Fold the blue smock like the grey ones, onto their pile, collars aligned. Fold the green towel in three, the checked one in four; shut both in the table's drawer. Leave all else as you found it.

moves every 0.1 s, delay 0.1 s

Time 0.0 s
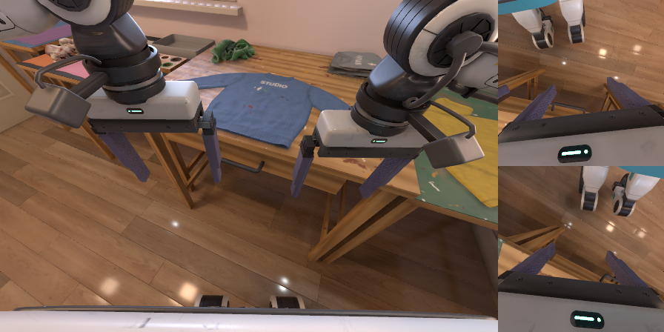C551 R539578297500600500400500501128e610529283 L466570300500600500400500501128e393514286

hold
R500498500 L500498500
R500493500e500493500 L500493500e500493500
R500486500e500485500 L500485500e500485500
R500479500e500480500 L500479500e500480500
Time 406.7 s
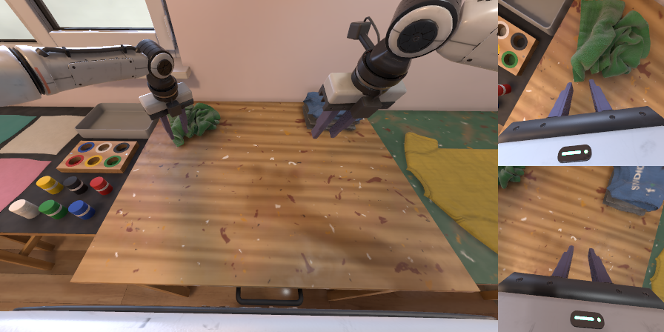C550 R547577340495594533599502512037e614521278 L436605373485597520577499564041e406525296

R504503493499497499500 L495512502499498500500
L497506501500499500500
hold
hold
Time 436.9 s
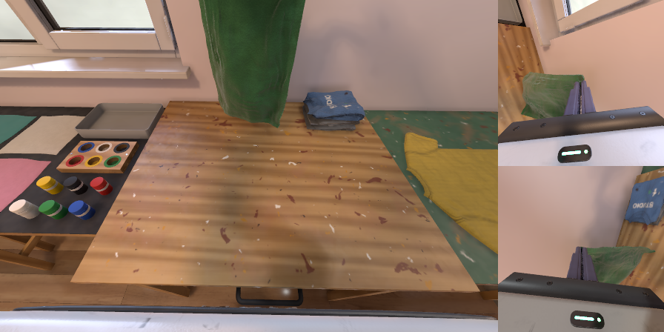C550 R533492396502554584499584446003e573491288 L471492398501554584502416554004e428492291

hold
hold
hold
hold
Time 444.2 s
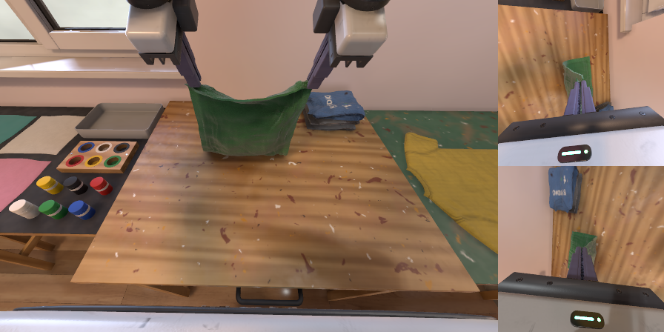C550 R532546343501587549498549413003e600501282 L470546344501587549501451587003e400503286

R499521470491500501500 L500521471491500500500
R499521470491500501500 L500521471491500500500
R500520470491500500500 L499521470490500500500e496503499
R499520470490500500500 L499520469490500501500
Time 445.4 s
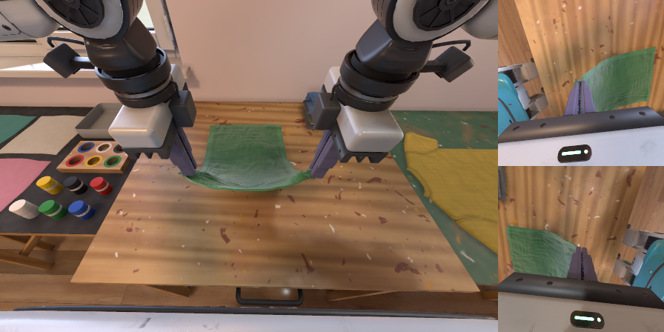C551 R531571302500600510498510401003e605508282 L469571304500599510502490599003e394511286

R499506476494500500500 L499505476495500500500
R500504480495500500500 L500504480495500500500
R500503485497500500500 L500504485
R500502490498500501500 L500503490498500501500
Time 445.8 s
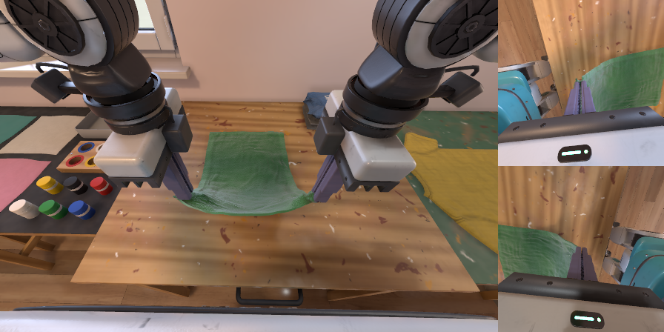C550 R531574291500600502498502400003e606510282 L469574293501600503501497600003e393512286

R500501495498500500500 L500501495498500500500
hold
hold
hold
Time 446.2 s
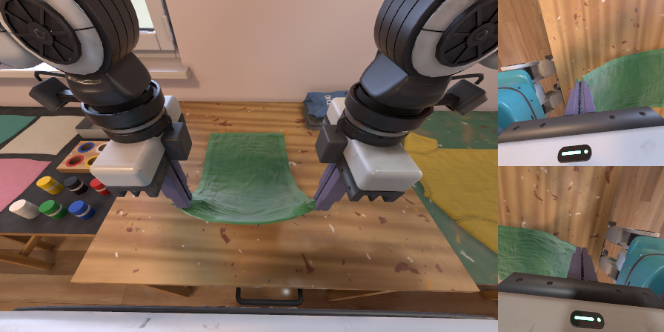C551 R531574289500600500498500400003e606510282 L469574290501600500501500600003e393512286

hold
R500500500
hold
R499500498499500500500 L498500498
R498500494498500501500 L496499494498500501500
R497500490496500501500 L494499490496500501500e496499497
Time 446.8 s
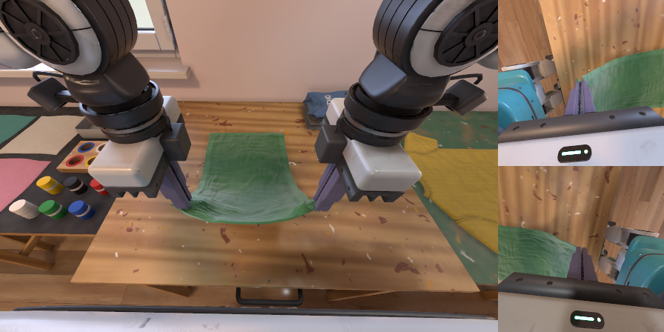C551 R531574288500600499498499400003e606510282 L468574289500600500502500600003e393513286

R497499487494500500500 L491499487495500501500e493498494
R496499484492500500500 L489499482492500500500
R496500480491500500500 L488500480490500500500
R497505485492500500500e497502503 L490504485492500501500
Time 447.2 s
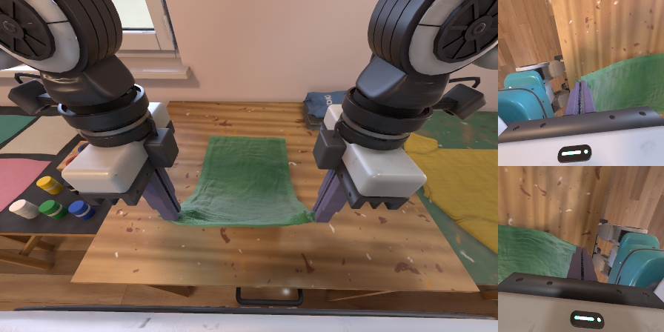C550 R529574282499599490498490401003e605510283 L464574283500599490501510599003e390513283

R499510495494500500500 L494509495495500501500
R500514505 L497514505497500500500
R500517512 L499517513
R500516517499500500500 L500516517499500500500
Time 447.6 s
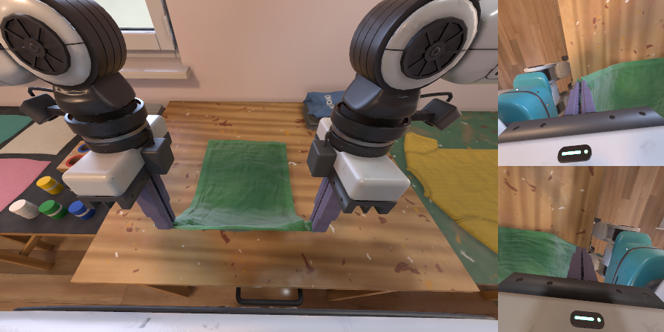C551 R529579281499599483498483402003e604513284 L462579282499598483501517598003e388516283

R501513520 L501513519
R501510522499500500500 L501510522499500500500
R500507522498500500500 L500507523498500500500
R500507523497500500500 L500507523497500500500
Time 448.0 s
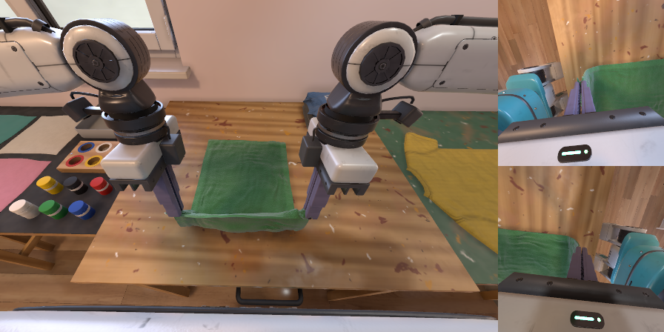C550 R529584291499598480498480402003e603518287 L462584292500598480501520598003e390521286

R501509522497500500500e494504505 L500508522497500501500
R501510521496500500500 L500510521496500501500
R500510520495500500500 L501511520495500500500e510504508
R500512520494500500500 L501512520495500500500
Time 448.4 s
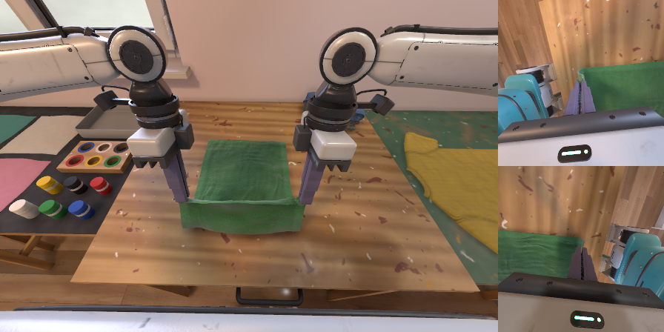C550 R529588299499597474498474403003e600520289 L462588300499597474501526597003e393524288

R501512520494500500500 L500512519494500500500
R501513518494500500500 L500513518494500500500
R500514517495500500500 L500514518495500500500
R500516516495500500500 L501515517495500500500
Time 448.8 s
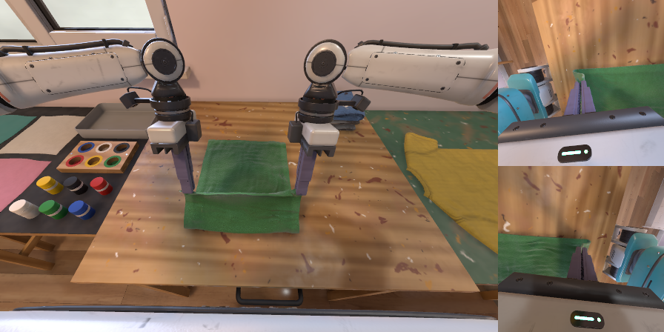C551 R529594307499594465498465406003e595525293 L462593308499594465502535594003e398527292

R500517516494500500500 L500517516495500500500
R500517516494500500500 L500517515495500500500
R500517515495500500500 L500517515495500501500
R501517514495500500500 L500518515495500501500
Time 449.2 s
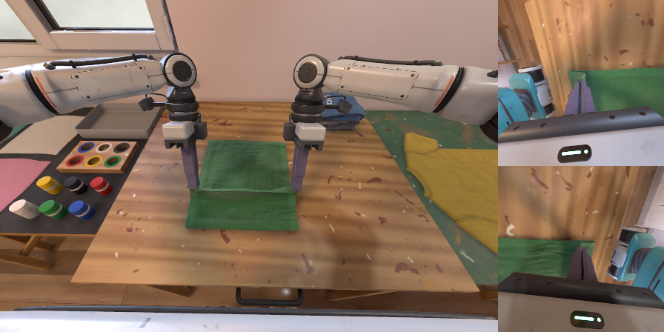C551 R529602315499590456499456410003e587532297 L462602316499590456501544590003e407533297

R501518514495500500500 L500518514495500500500
R500518513495500500500 L500517513495500500500
R500516511496500500500 L500515511496500500500
R500512508497500500500 L501513508497500500500
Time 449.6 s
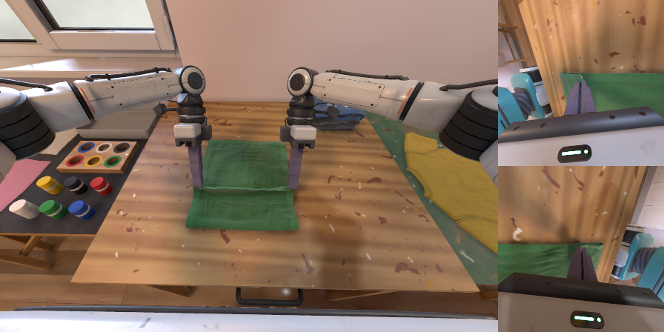C551 R529609321499586449499449414003e579538300 L462609322499586449501551586003e415539300

R500509506498500500500 L500510506498500500500
R500506503 L500505504
L500502501
hold
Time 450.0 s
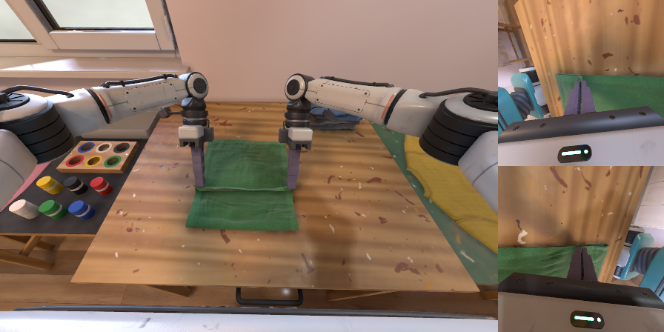C551 R529612322498585447499447415003e576540300 L462612324499585447501553585003e418541301

L500500500
hold
R501501502 L501501502
R501503503 L501504505
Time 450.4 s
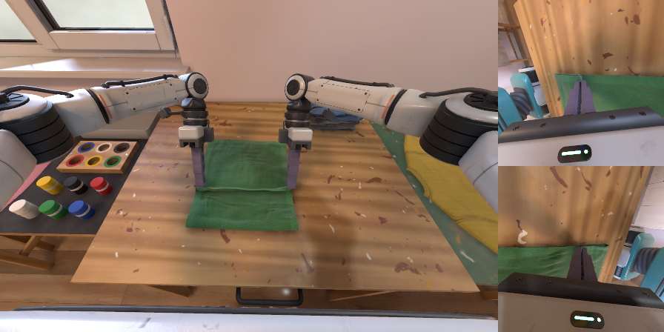C551 R529612322499585448499447415003e576540300 L462612324499585447501553585003e418541301

R501506504e495501501 L501506506
R501506504e494500501 L501506506e509500503
R501504503 L501504505
hold
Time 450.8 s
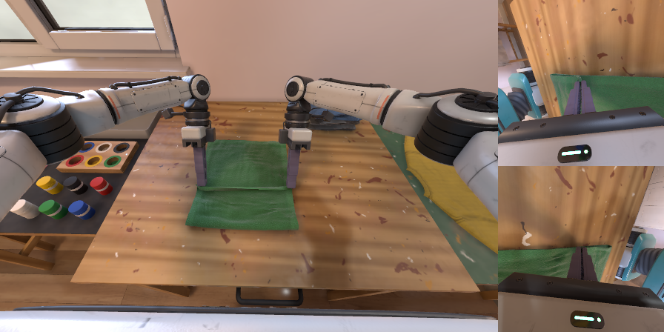C551 R530614324499585447499447415003e575541300 L463614326499585447501553585003e421542301

L500501500
hold
R500499500500500500510
R500499500500500500504 L500500501
R500500501499500500508 L500500501500500500507
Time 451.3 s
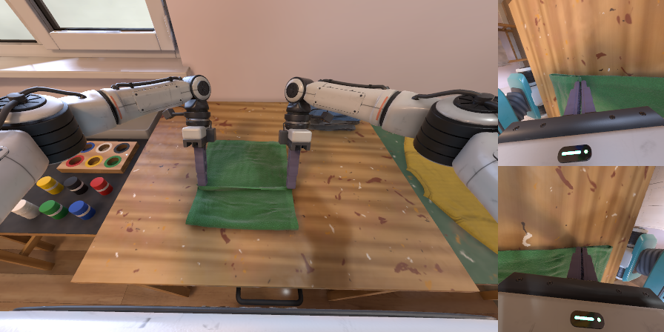C550 R530614324498585448499448415003e575541301 L463615326499585447501553585004e422542302

R500500502 L500500501
R500499502500500499515 L500499502500500500516
R500498502 L500499503
R500498503500499500504 L501498504500500500504
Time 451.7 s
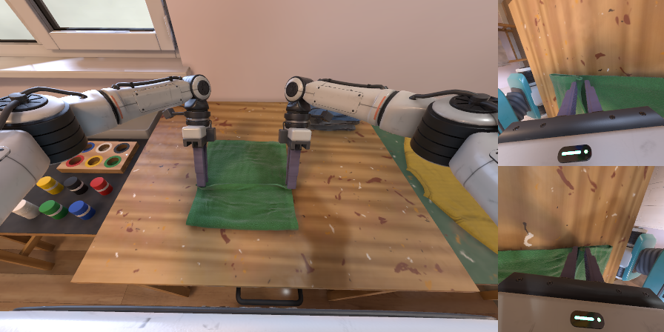C551 R530614325499585447498447415020e573541301 L463614327499585447501553585020e423542302

R500494507 L500494507
R500487513 L500487512500500500503
R500483519501500499500 L500484518501500500500
R500484523503500499504 L500484523503500500500
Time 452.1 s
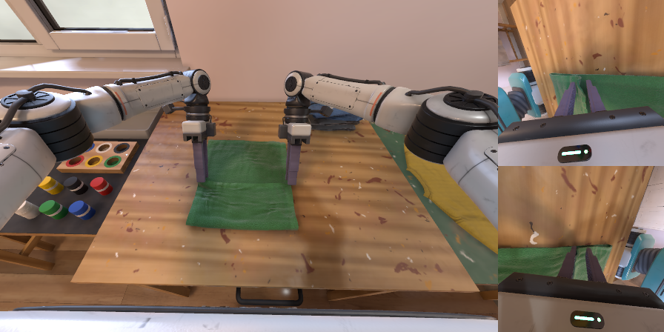C551 R530611328499585447499447415024e570540301 L463611330499585447501553585027e426541303

R500488527508500500500 L499487528508500500500
R500492532513500500500 L499492533513500500500
R500495535516500499500 L499496535516500500500
R500497535517500499500 L500497535517500500503
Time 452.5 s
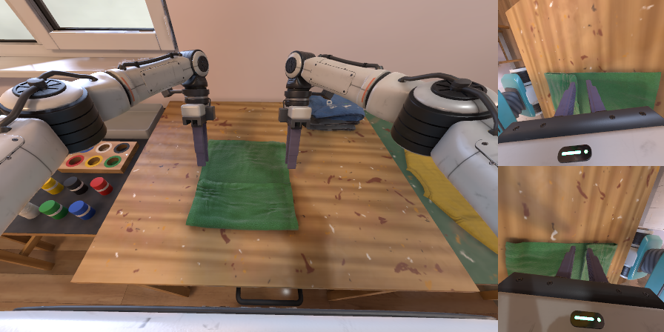C550 R530605342500591459499459409028e563535302 L463606344499591460501540591027e432536304

R500498534517500500500e506488499 L500498535517500500500e494488500
R500500534516500500503e503490500 L500499535516500499500
R500504533514500500500e497496501 L499504533513500499500
R500510531511500500500 L499510532511500500500
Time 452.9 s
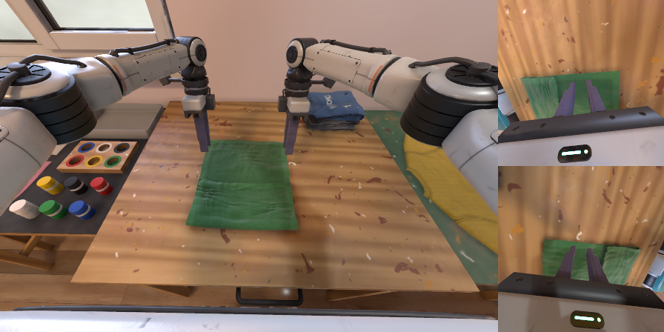C550 R530605355500598480499480402028e564532302 L463605358499598480502520598028e430533304

R500513529509500500500 L500513530510500500500
R500513526508500500503 L501513527509500500500
R500510521507500500500 L500510522507500500500
R500507516506500500500 L500507516505500500500
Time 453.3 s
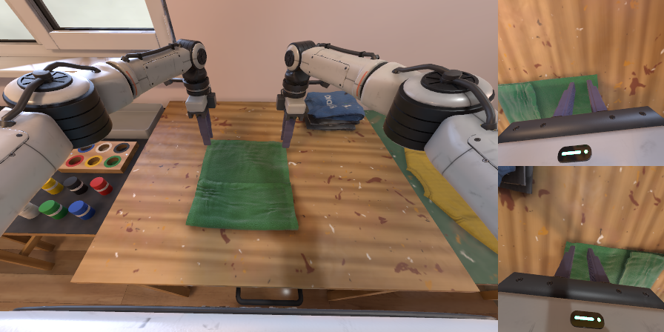C551 R530609367500600494499494400031e558535302 L462610370500600495501505600030e436536304

R500504510 L501504510503500500500
L500502504
L499500501501500500500
L500500500
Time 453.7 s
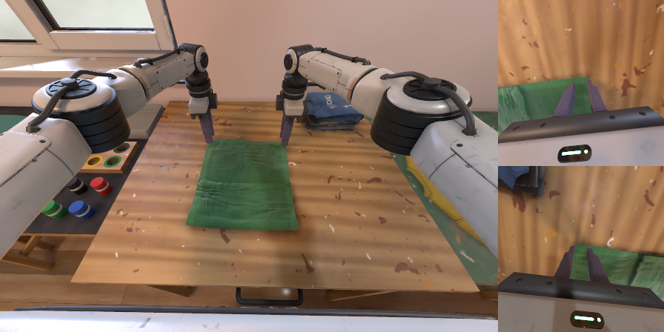C551 R530611372500600499499499400031e555537302 L462612375500600499502501600030e441538304

hold
hold
R499505499 L501504499
R498509498 L501509498
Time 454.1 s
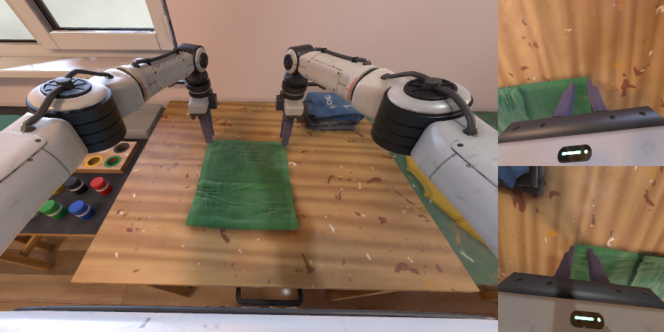C551 R530611372500600499499499400031e555537302 L462612375500600500502500600030e440537304

R498511498 L501511498
R498509498 L501509498
R499506498 L501506499
R500502500
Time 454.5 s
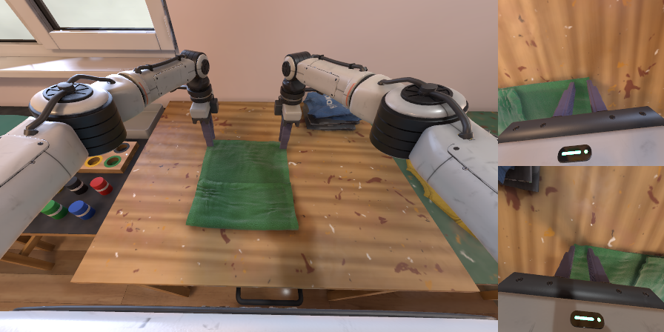C551 R529616371500600499499499400031e556539302 L463616374500600500502500600030e439540304

R500500500 L501500500
hold
hold
L500500500
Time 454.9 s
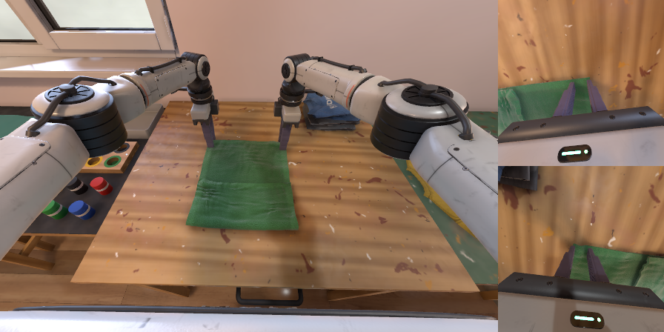C550 R529616371500600499499499400031e556539302 L463616374500600500502500600030e439540304

R500504500 L500503500
R500508500 L499507500
R500510500 L500509500
R500509501 L500508500
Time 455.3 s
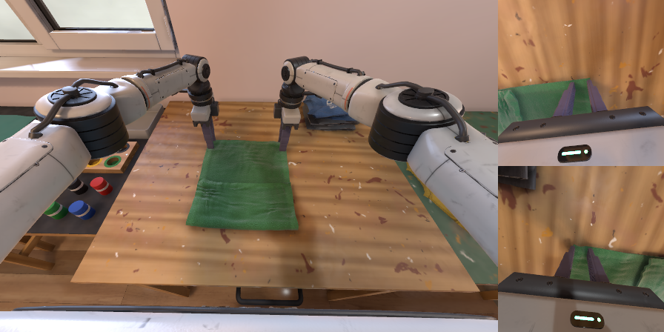C550 R529618371500600499498499400031e556540302 L463618374500600500502500600030e439540304

R500507501501500500497 L500506499
hold
L500504500
R500504500500500500509
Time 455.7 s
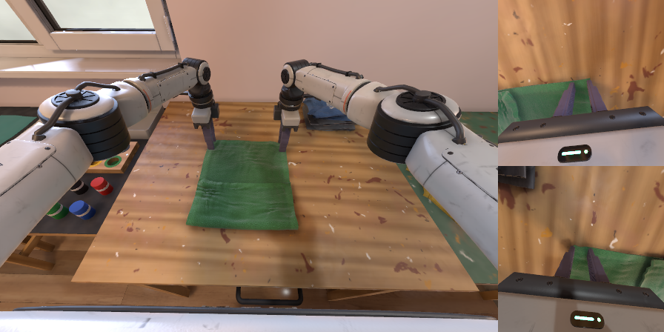C550 R529619371500600500498500400029e556541303 L463619375500600500502500600029e439541304

hold
R500504500500500500497 L500504500500500500495
L499504499
R500504498499500500490 L499503498499500500490
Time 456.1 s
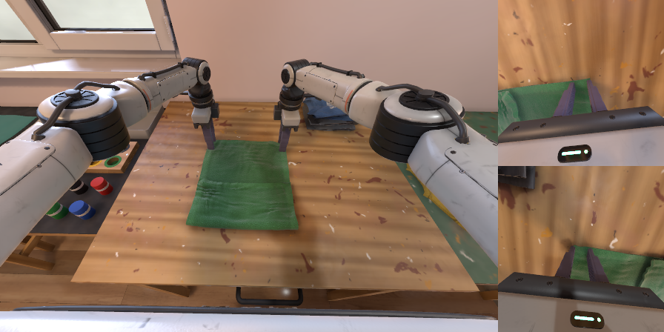C550 R529619371500600500499500400027e557540302 L463619374500600500502500600029e439541304

R500504497 L500504497
R500504497500500500494 L500504497500500500490
R500504497 L499504497500500500494
R500504497499500500495 L499504497499500500490
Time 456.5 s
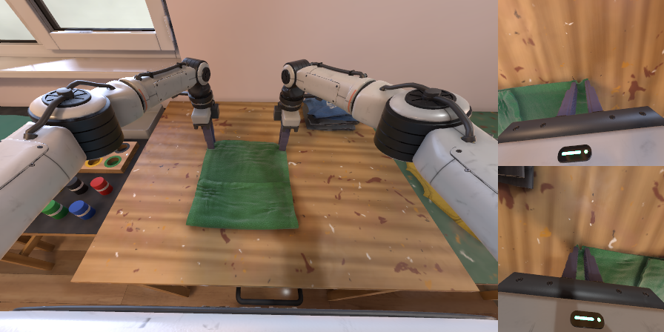C550 R529619371500600500499500400015e558540303 L463619373500600500502500600014e437541304

R500504496 L499504497
R500505496499500499497 L499504496500500500497
R500504496 L499504496
R500505496 L499504497
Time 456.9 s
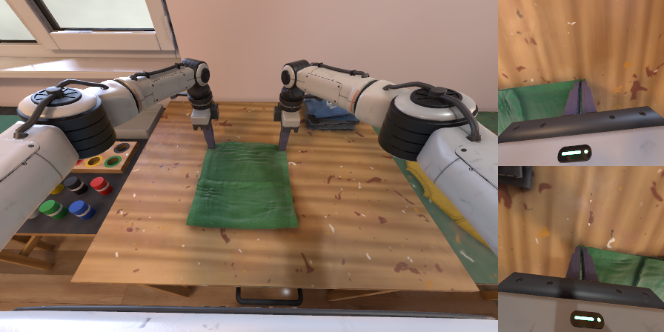C550 R529619370500600500498500400005e560540303 L463619372500600501502499600005e434541304

R500505496 L499504497
R500504496 L499504496
hold
L499505498
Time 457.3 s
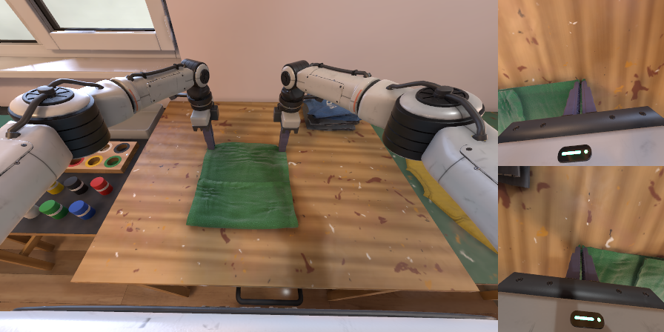C550 R529619369501600500498500400005e561539302 L463619371500600501502499600005e432540304

R501505498
hold
hold
R500499497 L499499497
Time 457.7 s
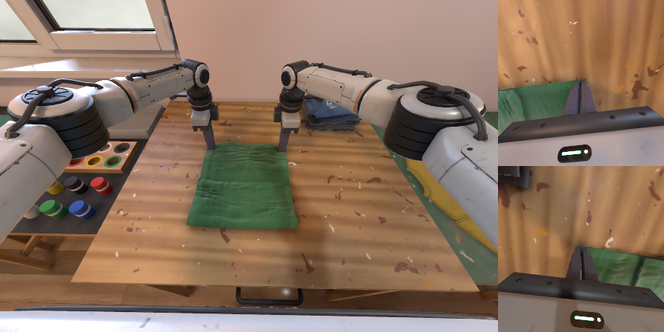C550 R529619369500600500498500400005e562539303 L463619371500600501502499600005e431540304

R500494496 L499494496
R500487496500500500500 L499487496499500501495
R500481496 L499481497
R501483496 L500482497
